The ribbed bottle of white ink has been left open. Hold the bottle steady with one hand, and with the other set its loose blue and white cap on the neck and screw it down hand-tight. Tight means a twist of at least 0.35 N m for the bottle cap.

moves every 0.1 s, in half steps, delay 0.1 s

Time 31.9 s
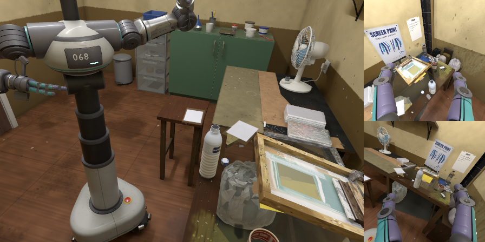C534 R423567385598519512519461410083t500450596i508549597m492549597e327550389 L516511435555541427417520448083t500550596i508451597m492451597e504536500

hold
R500504500 L500502500
R500512500e500514500 L500512500e500514500
R500524500e500528500 L500526500e500528500
R500538500e500538500 L500538500e500538500
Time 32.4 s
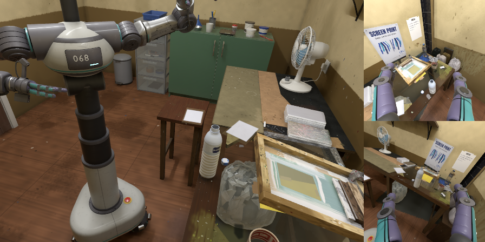C534 R423570385598519512519461410083t500450596i508549597m492549597e327554389 L516515435555541427417520448083t500550596i508451597m492451597e504539500

R500548500e502540499 L500546500e501544502
R500550500e503540496 L500548500e500546504
R500544500e502538499 L500544500e499542503
R500538500e502538499 L498540501e500540500
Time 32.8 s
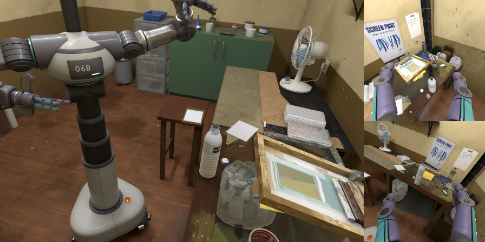C534 R423581385598519512519461410083t500450596i508549597m492549597e327563389 L516525435555540427417520448083t500550596i508451597m492451597e504549501

R500538500e502540499 L498538501e500540500
R500540500e500542500 L500538500e500540500
R500540500e500542500 L500538500e500540500
R501538502e500540500 L500540500e500540500
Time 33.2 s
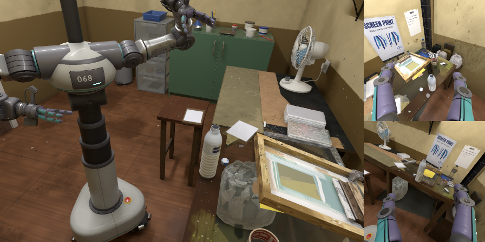C534 R423590385598519512519461410083t500450596i508549597m492549597e327572389 L516534435555541427417520448083t500550596i508451597m492451597e504558501

R500540500e500540500 L500540500e500542500
R500542500e500542500 L500542500e500544500
R500542500e500542500 L500542500e500544500
R500540500e500542500 L500540500e500542500
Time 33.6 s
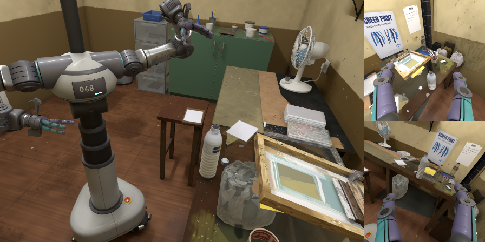C534 R423599385598519512519461410083t500450596i508549597m492549597e327581389 L516543435555541427417520448083t500550596i508451597m492451597e504568501

R500534500e500542500 L500534500e501538497
R500524500e498534501 L500524500e500528496
R500512500e500518500
hold
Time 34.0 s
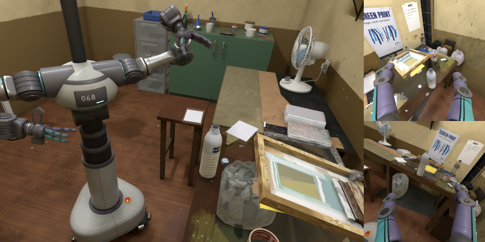C534 R423605385598519512519461410083t500450596i508549597m492549597e327588389 L516549435555541427417520448083t500550596i508451597m492451597e504573500

hold
L500502500
hold
L500502500
R508504498502498499500 L503520501498502501500
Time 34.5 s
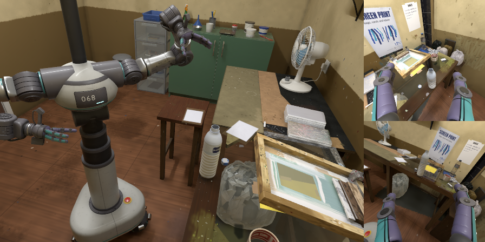C534 R423605385598519512519461410083t500450596i508549597m492549597e327588389 L516549435555541427417520448083t500550596i508451597m492451597e504573500

R518512495504498500500 L507542501498504501500
R529520491506496503500 L514566501497506502500
R538526486508494502500 L518588499495508503500
R543528487510494501500 L520596498494508501500
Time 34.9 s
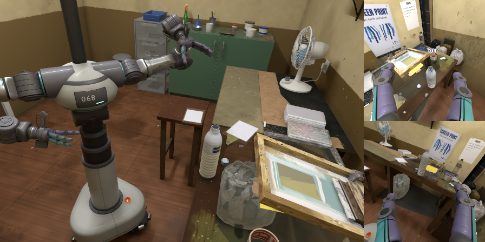C534 R428608383597519516522465409083t500450596i508549597m492549597e334587382 L518560435552539424415518451083t500550596i508451597m492451597e504586506

R543528490510494501500 L520596498494510501500e472572541
R543526490510492501500 L520596498495510503500
R544526492513492502500 L519598497495510503500
R546526493513492502500 L518598492494510501500
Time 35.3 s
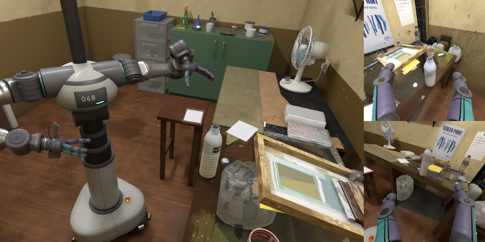C534 R438614381596518523527472408083t500450596i508549597m492549597e345590375 L523582434546537419411514456083t500550596i508451597m492451597e497600514

R547526494511492503500 L518596492492512502500
R546524497512492505500 L520596491493514504500
R546522500514492504500 L521596488493514504500
R547522502514492504500 L520594482490514503500
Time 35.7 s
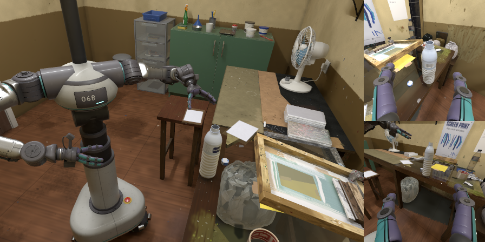C534 R448620380593518530534482408083t500450596i508549597m492549597e357593370 L527603432537533413407510464083t500550596i508451597m492451597e491607518

R546520504514490504500 L519592476489516504500e510500490
R546516509514490504500 L522588470490520506500e519514473
R545514512513490507500 L525580466490520506500
R538512511512492505500 L519562460489520504500
